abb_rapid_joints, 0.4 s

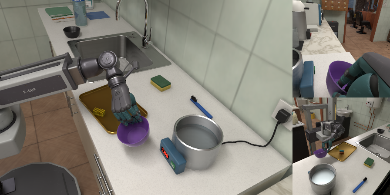R joints 20 106 16 131 83 -71, 536 -336 117, 44 -38 -82, -54 -84 10, 0, tips 16 40 121, 21 55 121, 4 48 122, -12 50 120, -27 66 107. Torso joints 535. Camera 268 -860 676, 38 69 -62, 89 -45 5
MoveAbsJ [19.9,105.8,16.0,131.0,83.0,-70.8], vmax, fine, tool0;
g_MoveTo 0.0;
Set_thumb [15.8,39.6,120.9];
Set_index [21.4,54.8,121.0];
Set_middle [3.6,48.5,121.7];
Set_ring [-12.2,50.0,119.6];
Set_little [-27.5,66.3,107.5];
Set_torso [535.4];

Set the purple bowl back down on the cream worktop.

MoveAbsJ [25.3,101.4,17.9,128.7,81.2,-86.4], vmax, fine, tool0;
Set_thumb [8.4,59.9,110.7];
Set_index [19.7,42.1,116.3];
Set_middle [4.8,42.7,119.0];
Set_ring [-11.5,45.6,117.7];
Set_little [-27.5,66.2,107.5];
